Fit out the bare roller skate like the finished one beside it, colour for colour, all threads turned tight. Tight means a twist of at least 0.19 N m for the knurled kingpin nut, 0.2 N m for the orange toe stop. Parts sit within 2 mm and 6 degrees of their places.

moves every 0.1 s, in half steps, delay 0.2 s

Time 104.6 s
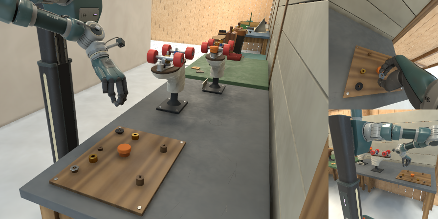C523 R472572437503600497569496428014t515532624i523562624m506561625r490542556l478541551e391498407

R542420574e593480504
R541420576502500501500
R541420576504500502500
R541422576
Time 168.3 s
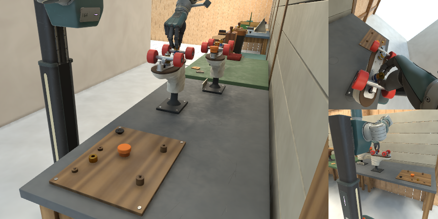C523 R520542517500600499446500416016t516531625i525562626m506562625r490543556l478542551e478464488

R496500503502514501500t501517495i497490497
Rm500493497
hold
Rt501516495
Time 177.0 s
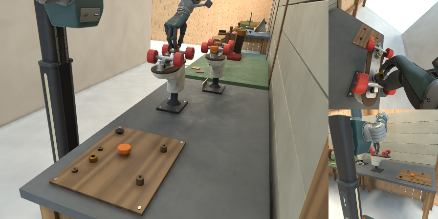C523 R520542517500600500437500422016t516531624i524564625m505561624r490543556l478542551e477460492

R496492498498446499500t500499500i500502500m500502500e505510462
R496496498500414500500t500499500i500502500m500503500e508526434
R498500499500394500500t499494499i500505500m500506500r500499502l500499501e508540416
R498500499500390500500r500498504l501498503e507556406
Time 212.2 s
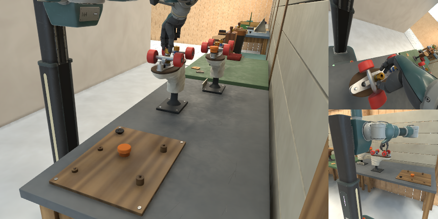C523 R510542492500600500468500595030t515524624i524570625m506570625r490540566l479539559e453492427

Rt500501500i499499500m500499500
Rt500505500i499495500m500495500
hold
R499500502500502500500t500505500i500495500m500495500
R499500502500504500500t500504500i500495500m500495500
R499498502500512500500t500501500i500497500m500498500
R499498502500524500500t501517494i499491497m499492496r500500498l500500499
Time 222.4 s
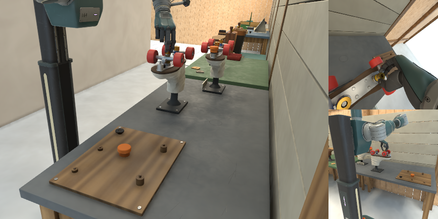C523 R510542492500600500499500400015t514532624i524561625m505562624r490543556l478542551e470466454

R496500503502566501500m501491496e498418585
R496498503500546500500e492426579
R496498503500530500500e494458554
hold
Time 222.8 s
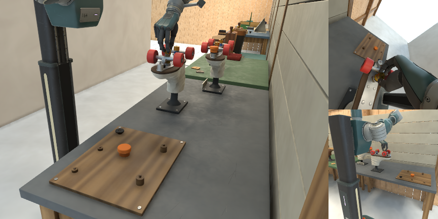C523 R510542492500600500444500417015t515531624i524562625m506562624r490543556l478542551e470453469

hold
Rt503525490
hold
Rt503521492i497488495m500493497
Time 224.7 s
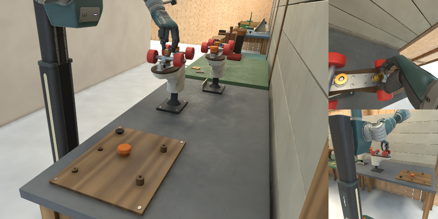C523 R510541492499600500576500435031t515524624i524569625m506570625r490540565l479538558e455455440

R500498500500392500500
R501498503499402497500e442510451
R501500503501416498500l500500501
R501500503500426500500
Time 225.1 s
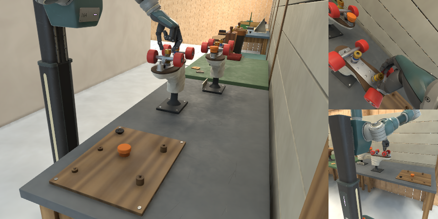C523 R510541492499600499600501504031t515524624i524569625m506570625r490540566l479539559e442458427

R502498501500432500500
R502498501501436498500e489528478
R502498501501438498500e492570464
R500500500498436499500e499606459
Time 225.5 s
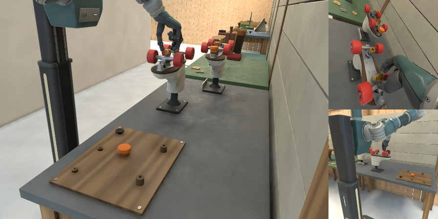C523 R510541492499600500585501552031t515524624i524569625m506570625r490540566l478539560e438459424

R498500499498426499500e508624468
R497500501498418499500e523620487
R496502503500408500500
R498500504500400500500
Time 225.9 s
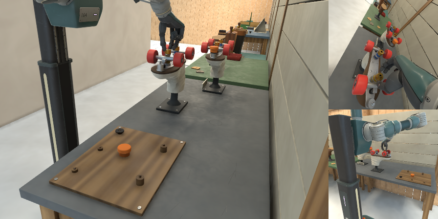C523 R510541491500600500552500585031t515524624i524569625m506570625r490540566l478539560e439481418

R500498504500406500500
R500500504498422499500
R498504504498444499500
R496508503498462499500
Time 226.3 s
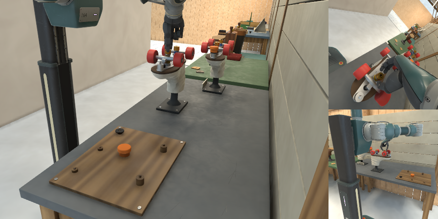C523 R510541492499600500491500600031t515524624i524569625m506570625r490540566l478539560e450490424

R497506501500480500500
R499504502500492500500
hold
hold
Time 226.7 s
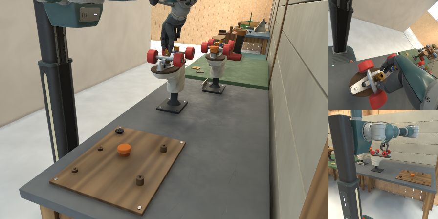C523 R510542491500600500468499595031t515524624i524569625m506570625r490540566l478539560e453492427

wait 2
Rt500503500i500496500m500497500
R498498504498502499500t500504500i500495500m500492500
R498498504498504499500t500504500i500495500m500496500
R499498502500506500500t500504500i500495500m500496500
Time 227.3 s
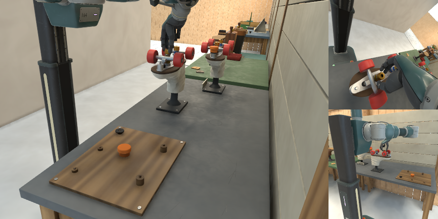C523 R510542492500600500468500595026t515526624i524566625m506567625r490540566l478539560e453492427

R499500502500514500500t500504500i500495500m500496500
R499500502500530500500i500499499
R499500502500564500500t500501500i500498499m500500499e455488465
R498500499500594500500t502516495i498491497m500494497r500500499l501501499
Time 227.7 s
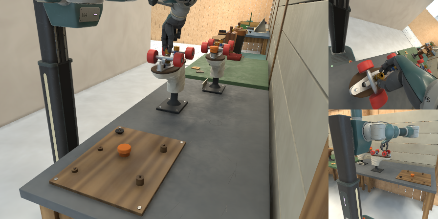C523 R510542492500600500478500598019t515529624i524563626m506563626r490540566l478539560e451492425

R497498501501602498500t504531487i497483494m499486493r500500497l501500497e437460460
R498498504501596498500t506540480i496477491m499479490e449446473
R501498503501590498500r500500497l501500497
R501498503500582500500i496477491m498479490r500500497l501500497
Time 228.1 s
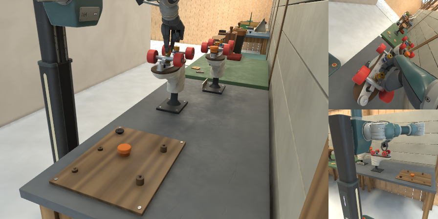C523 R510543491500600499541501591015t514532623i524562625m507563625r490540564l479539557e440484418

R498498504500576500500t506536482i496479492m497480490
R499498502500576500500t506532485i497482493m498482492r500500497l500500498e496486500
R501498503500578500500t505528488i498483494m502487494r500500497l500500498
R499498502502582501500t504525490i498485495m500489495l500500498
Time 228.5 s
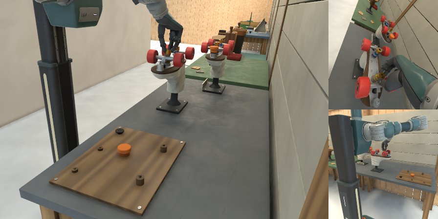C523 R510543492500600499583501556014t515532624i523562625m505561625r490540561l479539554e437476417

R501498503500588500500t503520493i498487496m501491496r500501497l500501498
R501500503500600500500t502518494i498488496m501492496
R501500503500612500500t502516495i498490497m500493497e577490559
R501500503500620500500t502515495m500494497r499501499l500501499
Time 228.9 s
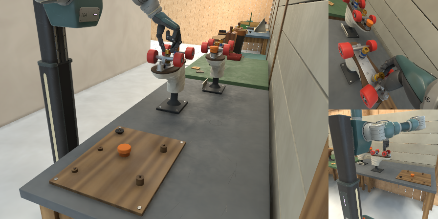C523 R510542492499600500600501499015t515531624i525562626m506562625r490541557l479540552e444477421

R501500503500622500500t502516495e587494580
R499500502500622500500t503519494i497490497m500493497r499502499l500501499e580502583
R498500504501620503500t504523492i497489496m500491496e568472590
R498500504501620503500t504524491l500501500e553436601
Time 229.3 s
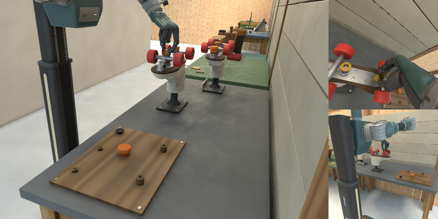C523 R510542492500600500567500426016t514530624i524561625m506561624r490542556l478541551e460476436

R499500502499620502500t504524491i498488496e541438594
R499500502499622502500t505525491m499490496e532462580
R499500502502614501500e524482561
R496500503502594501500e511454565
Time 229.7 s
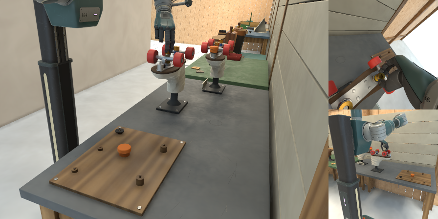C523 R510542492500600499491499400015t514531624i524561625m506562625r490543556l478542551e470466454

R496500503502570501500t505523492e499422583
R498500504502548501500t504522492m500492496e493422582
R498500504503530499500e494452558
R499500502503516499500t504520493i498489496m500493497
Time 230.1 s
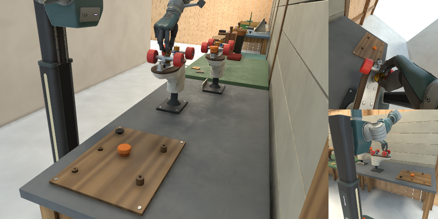C523 R510542492500600499442499418015t515531624i524561626m505561624r490543556l478542551e470454468

R499500502502506501500
hold
Rt504521493m500492497
Ri497488496
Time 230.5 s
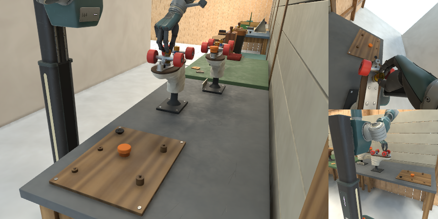C523 R510542492500600500437500422015t515531624i525561626m505562624r490543556l478542551e470451471

hold
hold
R496502503
hold
hold
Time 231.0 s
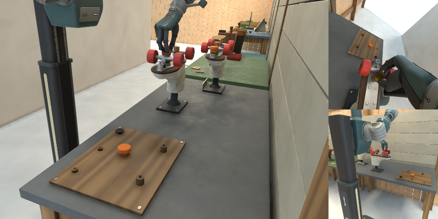C523 R510542492500600500437500422015t515531624i524562626m505561625r490543556l478542551e470451471

R496500503500498500500t502514496i498492498m500495498
R496498503500496500500t500503499i500498499m500499499
R496496503500490500500t500499500i500501500m500501500
R498494504500480500500t500499500i500501500m500502500e498502490
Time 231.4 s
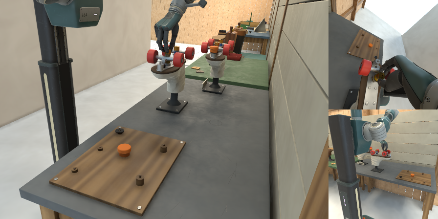C523 R510542492500600500438500422016t515530624i524562626m505562625r490543556l478542551e470451471

R499494502500446500500t500499500i500502500m500502500e493504474
R497496501500414500500t500498500i500502500m500503500e490510451
R497498501498394499500t500494500i500507499m500506500r500499502l500499501e486520429
R499500502499390497500i499506500r501497503l501498505e481526420
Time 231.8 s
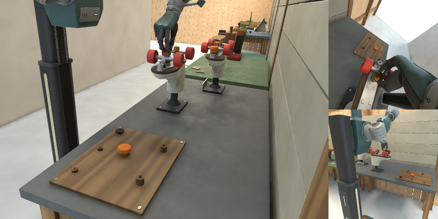C523 R510542492499600500468500405021t515528624i524565626m505564625r490543556l478542551e468451466

R501500503499390497500t500497500i500504500m501504501r500498506l500499503e474526416
R499498502499392497500r500499504l501498506
R499498502498392499500r500500503
R499498502498390499500r500500502
